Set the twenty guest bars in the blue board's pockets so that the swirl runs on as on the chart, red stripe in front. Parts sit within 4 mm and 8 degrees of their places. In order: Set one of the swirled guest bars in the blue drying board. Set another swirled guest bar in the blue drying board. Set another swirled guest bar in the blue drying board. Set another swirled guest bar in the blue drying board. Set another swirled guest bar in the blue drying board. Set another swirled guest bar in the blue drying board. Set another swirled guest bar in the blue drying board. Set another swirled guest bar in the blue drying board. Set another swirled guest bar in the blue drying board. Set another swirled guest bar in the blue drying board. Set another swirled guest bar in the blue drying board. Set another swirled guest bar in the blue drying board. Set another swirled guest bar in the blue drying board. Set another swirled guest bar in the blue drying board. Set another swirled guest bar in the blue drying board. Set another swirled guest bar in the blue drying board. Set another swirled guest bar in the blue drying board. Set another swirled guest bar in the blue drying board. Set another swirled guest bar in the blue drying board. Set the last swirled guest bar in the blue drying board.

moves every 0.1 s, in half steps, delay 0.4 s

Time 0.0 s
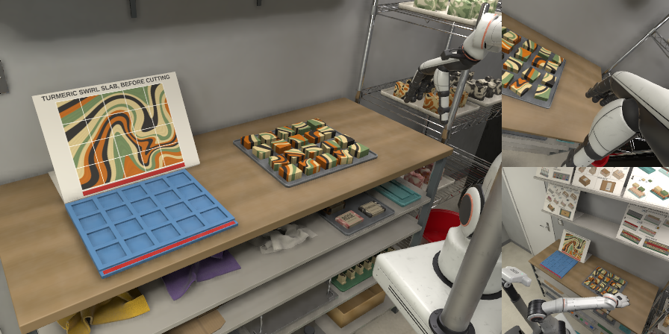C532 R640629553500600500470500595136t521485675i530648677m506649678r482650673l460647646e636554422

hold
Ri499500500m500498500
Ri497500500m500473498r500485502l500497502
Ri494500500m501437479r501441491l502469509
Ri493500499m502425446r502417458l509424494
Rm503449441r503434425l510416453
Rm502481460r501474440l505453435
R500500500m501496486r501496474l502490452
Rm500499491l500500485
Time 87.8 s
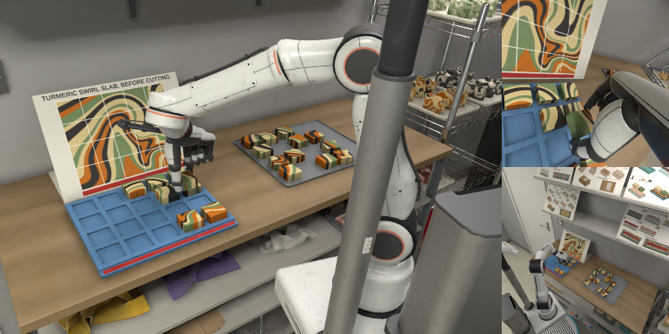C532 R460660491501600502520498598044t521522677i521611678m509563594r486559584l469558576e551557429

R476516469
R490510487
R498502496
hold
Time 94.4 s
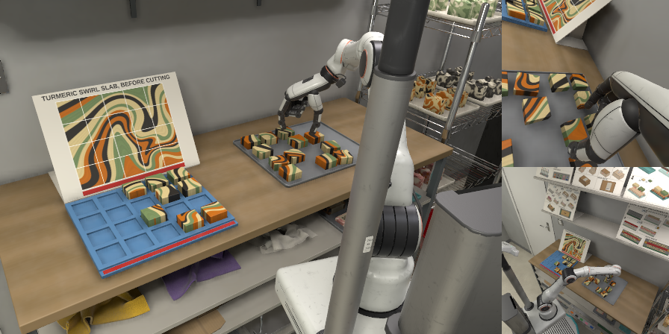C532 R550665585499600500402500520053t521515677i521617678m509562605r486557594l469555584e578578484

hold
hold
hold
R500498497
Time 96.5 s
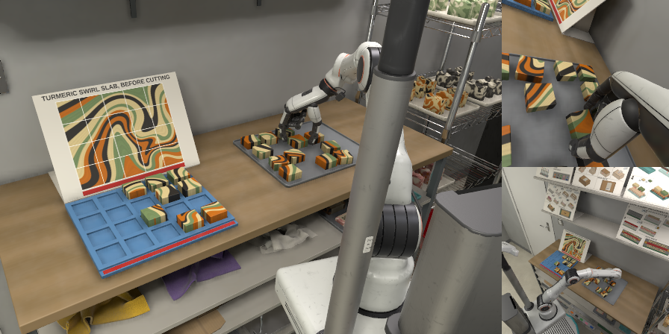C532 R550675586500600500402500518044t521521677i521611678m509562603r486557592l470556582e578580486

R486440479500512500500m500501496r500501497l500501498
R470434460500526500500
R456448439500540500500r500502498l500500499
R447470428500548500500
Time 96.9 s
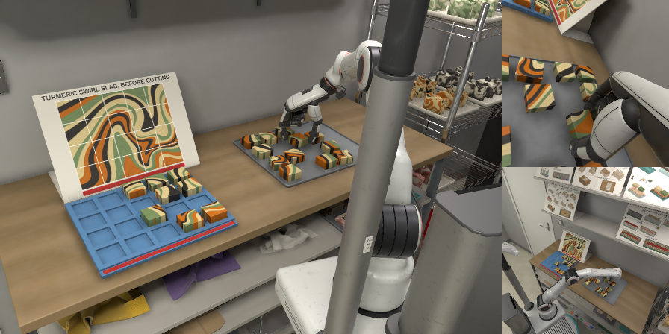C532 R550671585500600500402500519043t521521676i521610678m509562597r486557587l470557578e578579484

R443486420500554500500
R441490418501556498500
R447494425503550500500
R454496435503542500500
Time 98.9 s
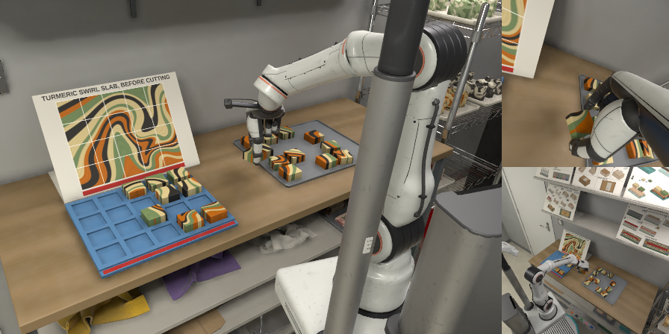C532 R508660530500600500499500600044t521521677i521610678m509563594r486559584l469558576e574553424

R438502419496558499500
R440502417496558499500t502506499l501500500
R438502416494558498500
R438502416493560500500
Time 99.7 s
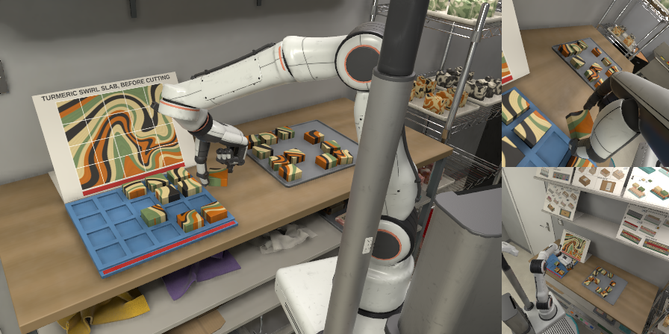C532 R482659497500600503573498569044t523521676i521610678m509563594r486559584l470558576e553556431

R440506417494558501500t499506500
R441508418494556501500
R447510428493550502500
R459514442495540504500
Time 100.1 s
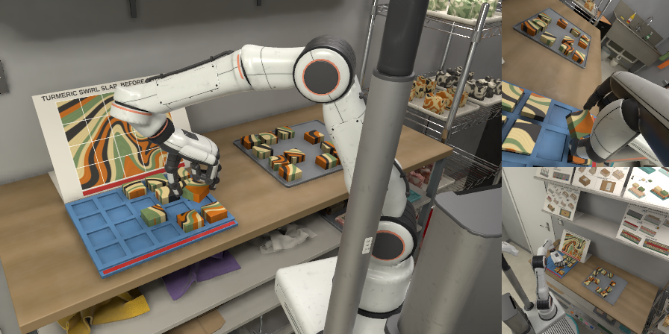C532 R467659477501600503597499525044t523521676i521610678m509563594r486559584l470558576e531565434

R473518462495526504500
R487516478495514504500
hold
R501500496496502502500
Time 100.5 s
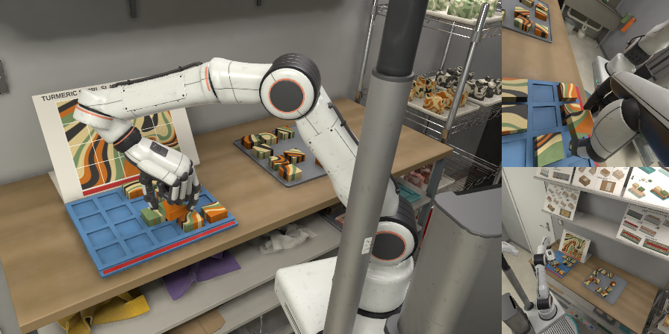C532 R457661463501600502600499491044t521521677i521610678m509563594r486559584l470558576e521572435

hold
hold
R501512498
R500532497499500502500
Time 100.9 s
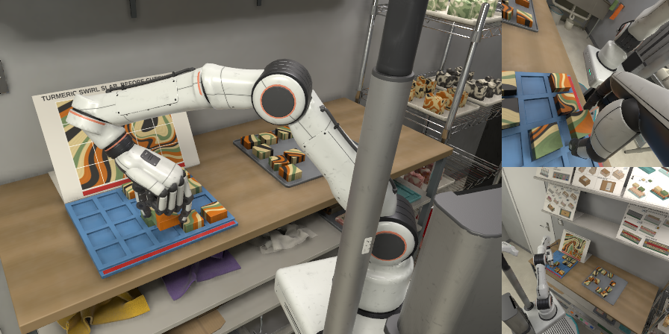C532 R454664459501600501598499481044t521521677i521610678m509563594r486559584l470558576e518575435

R498540496
R498532499
R503520500
R503512500
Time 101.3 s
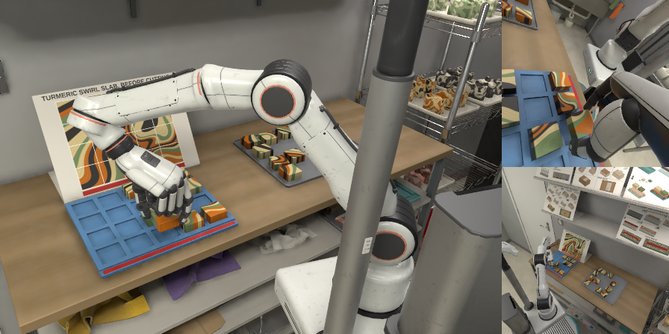C532 R454666458500600500598500481044t521521677i521610678m509563594r486559584l470558576e517575435

R503504500
hold
hold
Rt500504500i500496500
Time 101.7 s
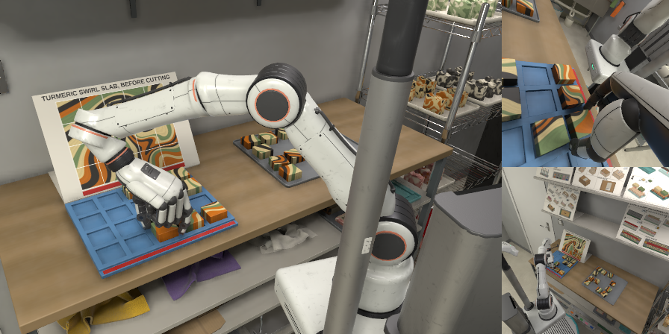C532 R453673458500600500598500481044t521521677i521610678m509563594r486559584l470558576e515577436

Rt500501500i500499500
Rt500499500i500501500
Rt500499500i500501500
Rt500498500i500502500
Rt500497500i500503500
Ri500503500
Ri500503500
R503496500
R503480500i500502500
R504460505i500501500m500499503r500499503l500499502
R516444522503500500500t500501500i500499500m500499507r500500504l501498504
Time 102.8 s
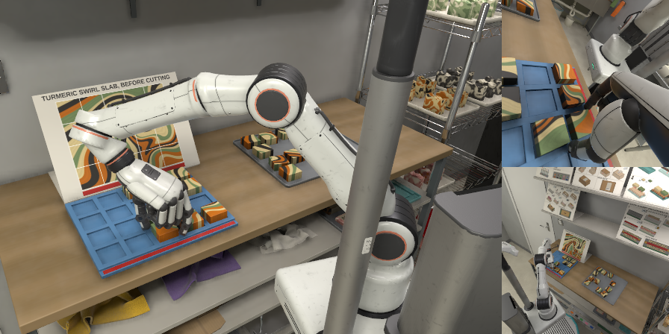C532 R453673458500600500598500481050t521517677i521614678m509563594r486559584l470558576e515577436

R530444543t500498500i500502500m500500508r499501505l501497504
R544458565504502498500m500500506r500500503l501498504
R552476581505502496500m500500504r500500503l500500503
R556488589505502496500l500500502
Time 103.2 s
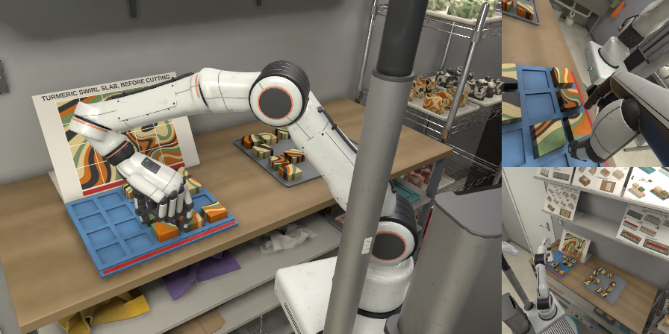C532 R454668459500600500598500481050t521517677i521616678m509562596r486559586l470557577e517576436

R559492592507502498500r500499502l500501502
R560496590507500498500
R558498586507500498500r500499502
R557500590507502498500r500499502l500500501
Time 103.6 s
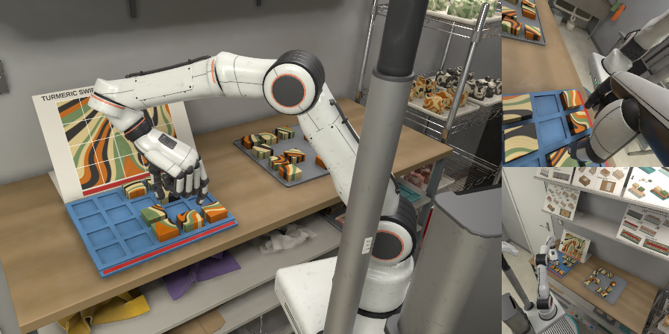C532 R463660474500600503598500481053t521516677i521617678m509562604r486559591l470555582e523572439

R559500592507502498500
R557498588507500498500
R557498588508500499500
R557498588508502499500
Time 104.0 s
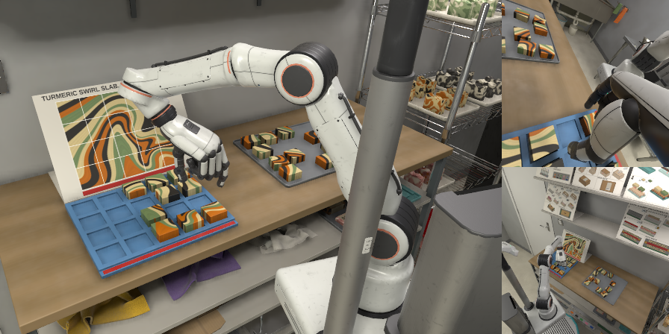C532 R477659497501600507598500480053t521515677i521617678m509562605r486558593l470555584e530569446

R558498589507502498500
R557498588507500498500
R555500589507500498500
R555500589508500499500
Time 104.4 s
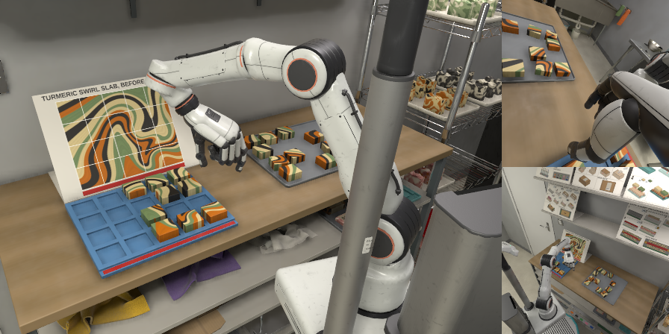C532 R487659514502599510598501479053t521515677i521617678m509562605r486557594l469555585e533569450

R557500588508502499500
R557496588508502499500
R555498589507500498500
R557500588507500498500
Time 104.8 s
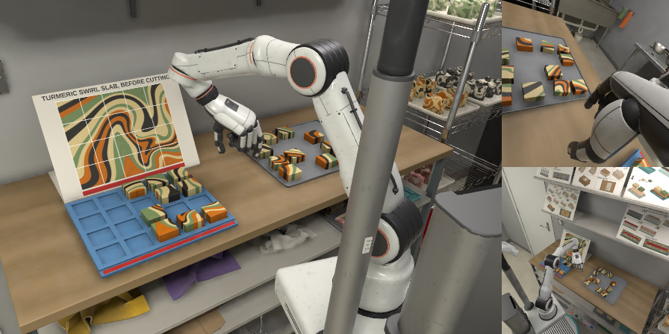C532 R501660537503599514598500478053t521515677i521617678m509562605r486557594l469555585e537571459

R558500589508500499500
R557498588508500499500
R555498586508500499500
R555500589508500499500
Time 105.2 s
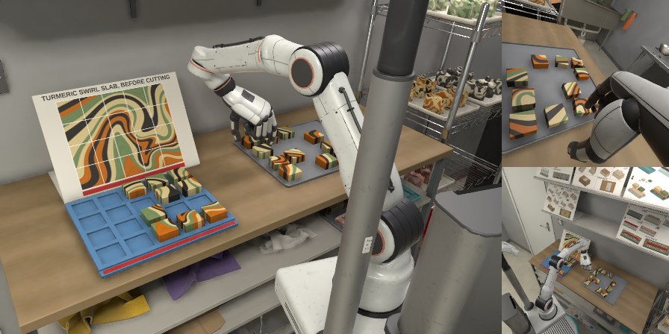C532 R511659554504598518597500477053t521515677i521617678m509562605r486557594l469555585e538574465

R557500588508502499500
R557504588508502499500
R554510588508500499500
R548518579
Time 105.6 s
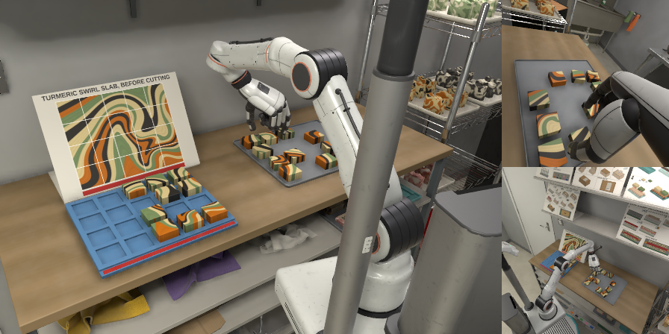C532 R525659576505597522597500477053t521515677i521617678m509562605r486557594l469555585e541581477

R542524567507500498500
R529528544
R513526522
R504514508
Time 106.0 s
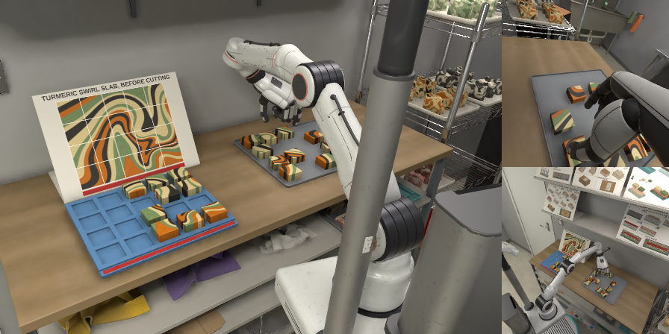C532 R537662595507597525597500476053t521515677i521617678m509562605r486557594l469555585e543593488

hold
hold
R500500497502500501500
R498516493
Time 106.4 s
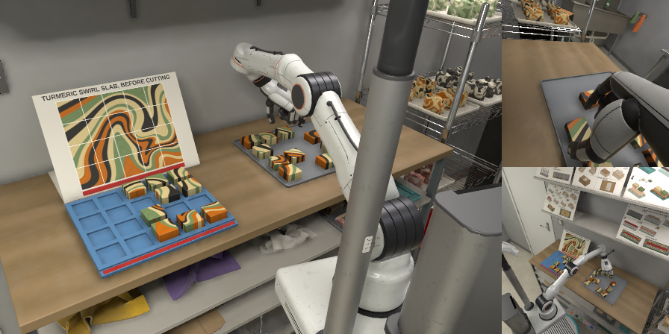C532 R541667602508596527597499476053t521515677i521617678m509562605r486557594l469555585e543599493

R494532491502502501500t500503500i500498500
R498536493t500505500i500496500
R501526496i500496500
R502516497t500504500i500495500
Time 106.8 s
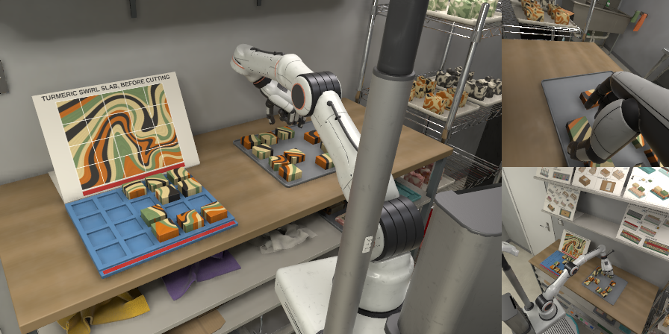C532 R540669602507596528597500476053t521515677i521617678m509562605r486557594l469555585e543598492

R501506498t500504500i500495500
Rt500504500i500494500
Rt500501500i500498500
Rt500504499i501495499m500500497r500500497l501501497
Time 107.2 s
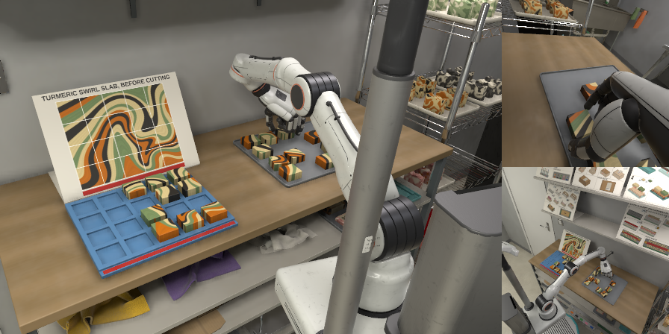C532 R540675601507596528597500475047t521520677i521613678m509562605r486557594l469555585e543599492

Rm500500495r500500496l501501496
Rt500506499i500493499r500500496
Ri500494500m500500495r500500496l500501496
Rm500500496r500500496
R503498500t500505500m500500496r500501496l500501497
hold
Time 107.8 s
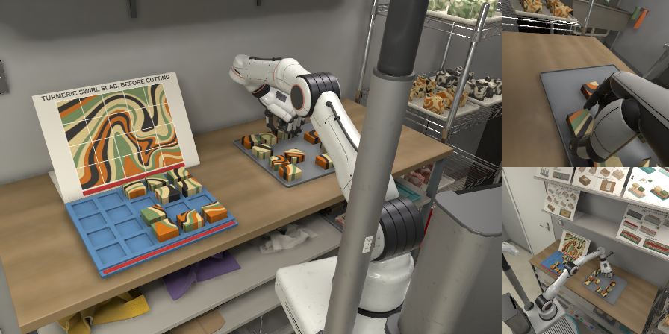C532 R540675601507596528597500475043t521521676i522610678m509562601r486557591l470556581e543599493

Rm500501498r499501498l500501498
hold
hold
R502480497
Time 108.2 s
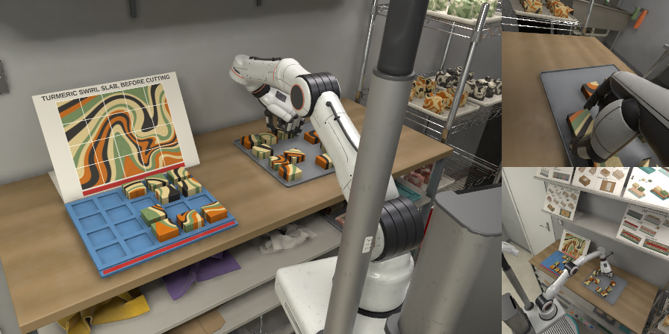C532 R540675601507596528597500475043t521521676i521610678m509562596r486558586l469557577e543599493

R501460496500498500500r500501499
R488440483500494500500
R472434467500488500500
R454448445500482500500
R438468429500476500500
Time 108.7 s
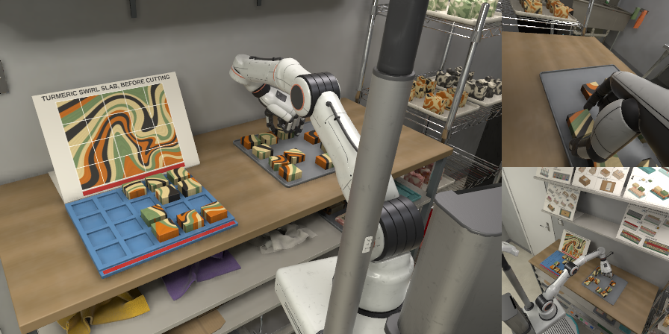C532 R540673601507596528597500475044t521521677i521610678m509563594r486558584l469558576e543597492

R432484421500472500500
R433490420498472499500
R433494420498472499500
R430496420499470502500
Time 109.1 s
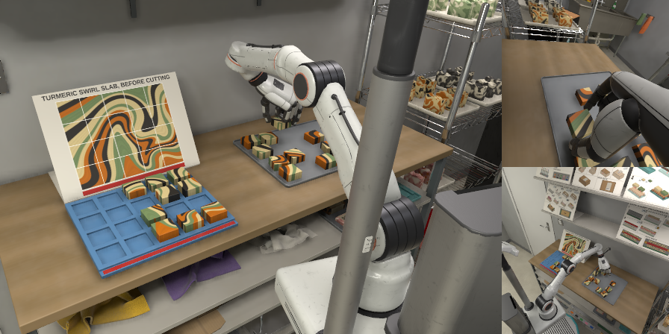C532 R532662592504596529599500486044t521521677i521610678m509563594r486559584l469558576e543583480

R430498420499470502500
R432498421497472500500
R430498423497472500500
R428496426499470502500
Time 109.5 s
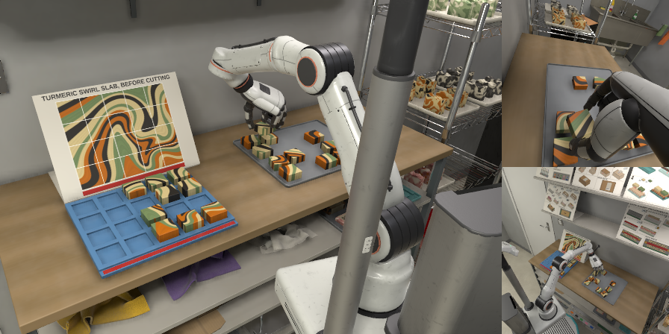C532 R516660575498595530600499509044t521521677i521610678m509563594r486559584l469558576e542571465

R428498426499470502500
R427498428499470502500
R426498429499470502500
R424496431497470500500
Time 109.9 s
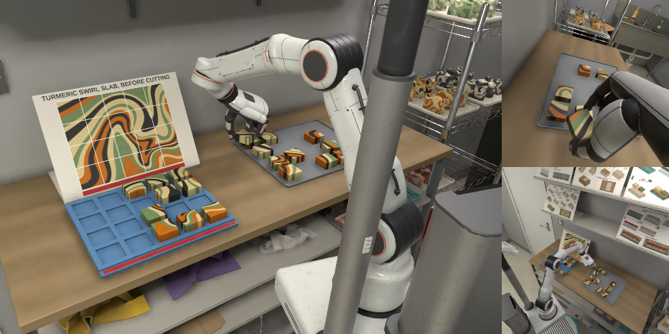C532 R500660558492596528595499531044t521521677i521610678m509563594r486559584l469558576e543565453

R423496432497472500500
R422498434499470502500
R422498434498470503500
R421496436498470503500
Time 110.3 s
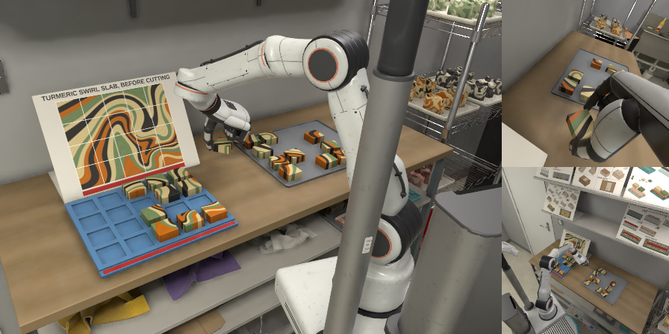C532 R482660543486596526586499551044t521521677i521610678m509563594r486559584l469558576e542563445

R418496439499470502500
R417498440499470502500
R414498441499470502500
R413498442499470502500
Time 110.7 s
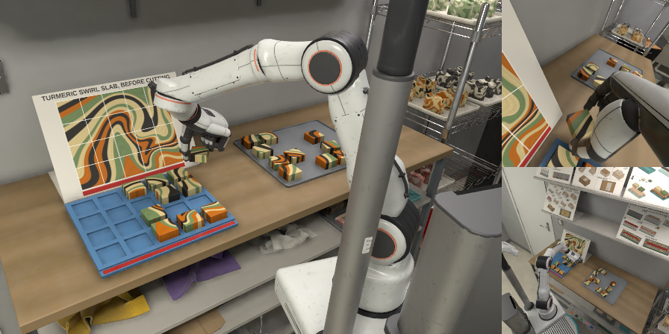C532 R464660528481596521572499569044t521521677i521610678m509563594r486559584l469558576e540562440

R415498444498470503500
R415496444499468504500
R416498445500470503500
R414500445499470502500t502506499
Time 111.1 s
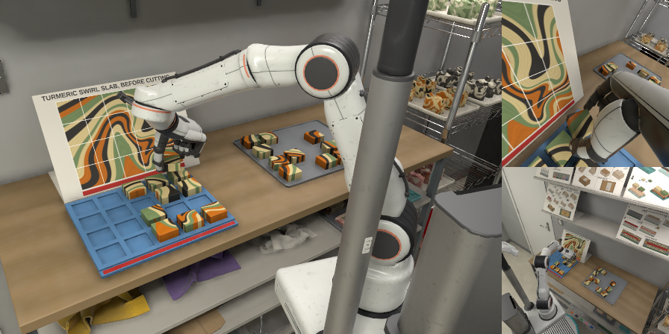C532 R445660514477596517555499583044t521521677i521610678m509563594r486559584l469558576e535564437

R418506449499472502500
R431510456499476504500
R450512467499482504500
R472514481499488502500
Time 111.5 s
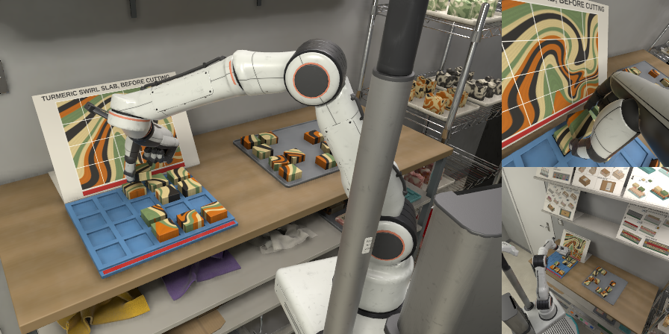C532 R426660501474596511535499594044t521521677i521610678m509563594r486559584l469558576e529567434

R488508493t499505500
hold
hold
R504496501500500503500
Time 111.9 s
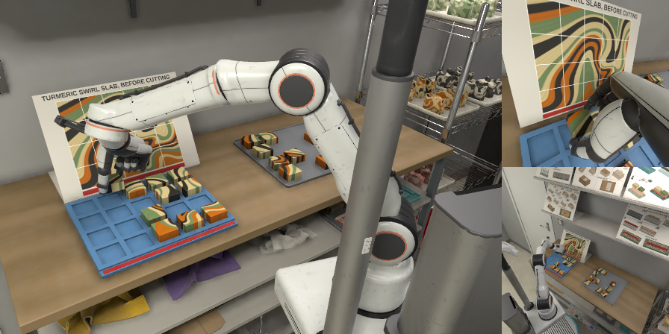C532 R412663492472596506520499598044t523522676i521610678m509563594r486559584l469558576e524570433

R503498500
hold
R503502500
R503518502
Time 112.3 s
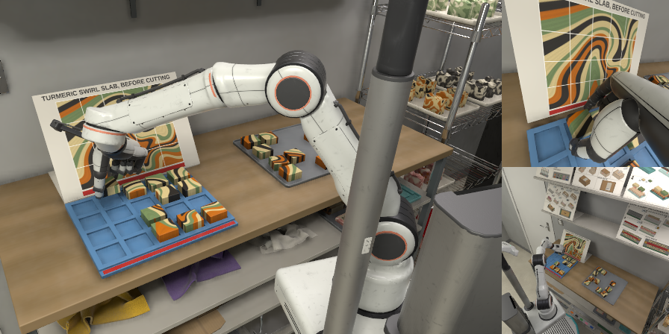C532 R411664492472596505518500598044t521521676i521610678m509563594r486559584l469558576e524570433

R506536505
R505538504
R503528500
R503518500
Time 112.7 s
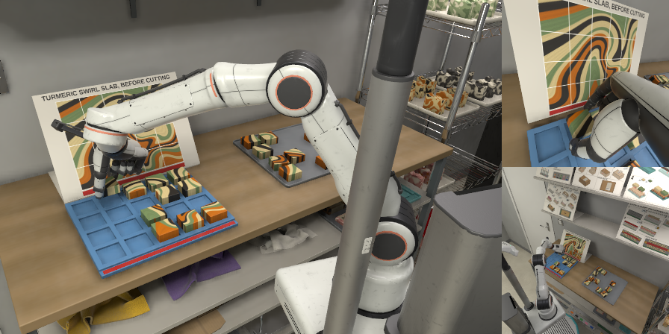C532 R411665492471596506518500598044t521521676i521610678m509563594r486559584l469558576e523570433

R503510500
hold
hold
Rt500503500i500497500
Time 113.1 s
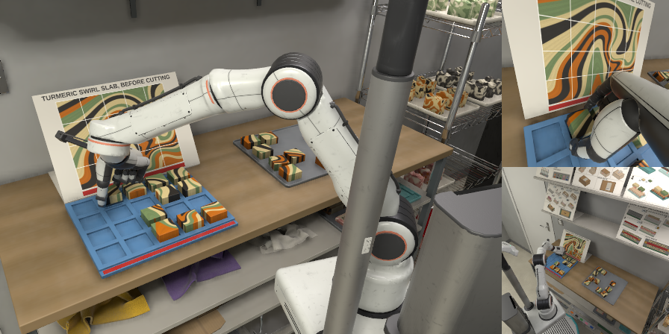C532 R411672493471596506518500598044t521521677i521610678m509563594r486559584l469558576e522572434

Rt499500500i499500500
Rt500499500i500501500
Rt500498500i500502500
Rt500497500i500503500
Rt500496500i500503500
Rt500496500i500504500
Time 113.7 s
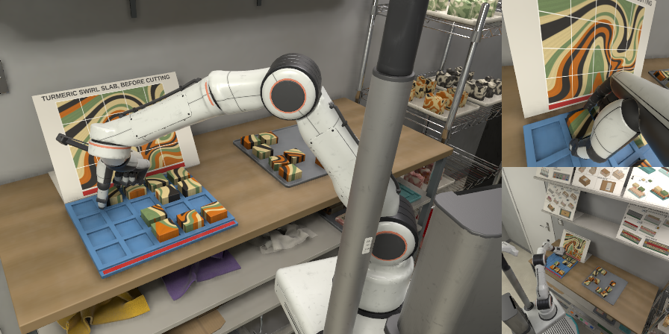C532 R411673493471596506518500598045t521521677i521610678m509563594r486559584l469558576e521572434

Ri500504500
Rt499497500
Ri500503500
R503492500
R503474500
R514452505500506500500t500498500i500502500m500499505r500499503l500499502
R538440516500514497500t501500500i500501500m500499508r500500505l500500504
R563444530498520496500t500501500m500500508r500500505l501498507
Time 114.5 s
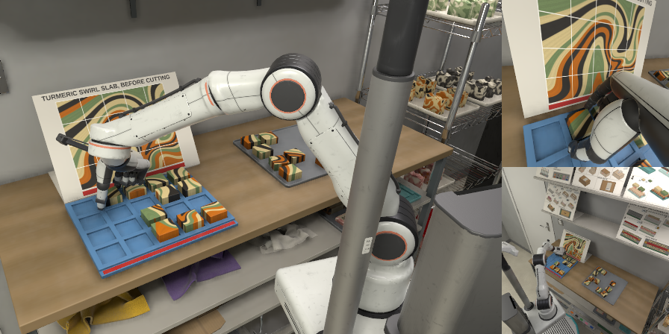C532 R411673493471596506518500598051t522517676i521615678m509563594r486559584l469558576e521572434

R583464540498526493500m500500505r500501504l501498504
R594480545498532493500m500500503r500500503l501498504
R598490546498534493500r500500503
R600496547498534493500r500499502
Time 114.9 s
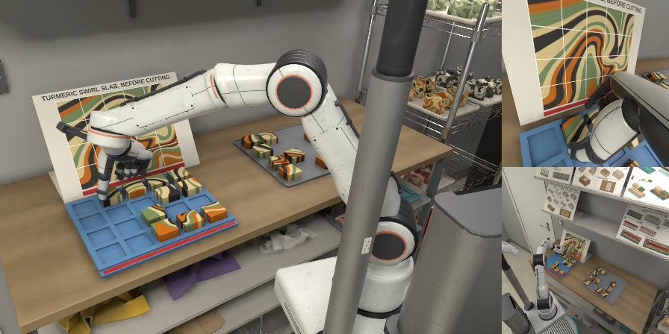C532 R415665494472596507523500597054t521514677i521617678m509562599r486558587l469558578e525569433

R598500549496534492500r500499502
R600498550496534492500
R598500549496534492500r500499501
R600498550496534492500
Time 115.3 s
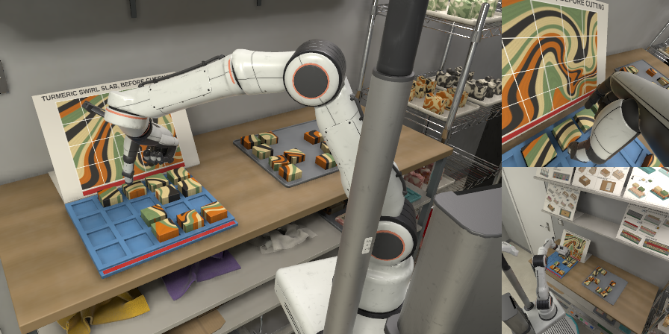C532 R437659505478597511547501588053t521515677i521617678m509562605r486558592l470555584e534564436

R600500547496534492500
R600500547496534492500
R598500549498534493500
R600498550496536495500
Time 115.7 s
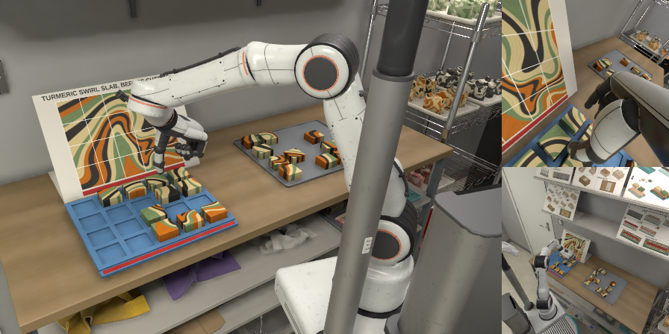C532 R458659516485598512567501574053t521515677i521617678m509562605r486557594l470555584e539563439

R600498550495536494500
R598500549494534495500
R600500550494534495500
R600498550494534495500
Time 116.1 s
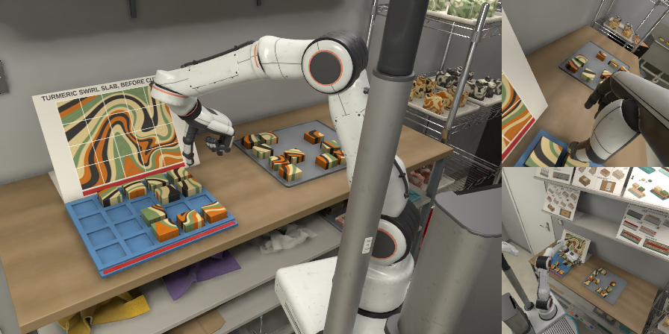C532 R479659527491599512583501555053t521515677i521617678m509562605r486557594l470555584e543562444

R600500550495534496500
R598502549495532496500
R601500549495534496500
R603502550495534496500
